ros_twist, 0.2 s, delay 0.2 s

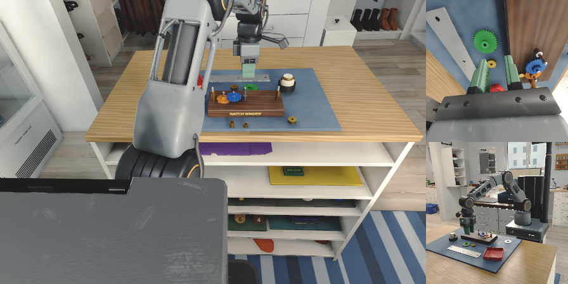R 559 -166 94, 0 0 -100, -100 -1 0, 28. Base. Camera -208 -115 503, 73 7 -68, 5 -100 -5

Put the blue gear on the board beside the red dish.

twist: {linear: {x: -0.150, y: 0.083, z: -0.016}, angular: {x: 0.00, y: 0.00, z: 0.00}}
gripper: {position: 0.028}
cmd_vel: {linear: {x: 0.000, y: 0.000}, angular: {z: 0.00}}
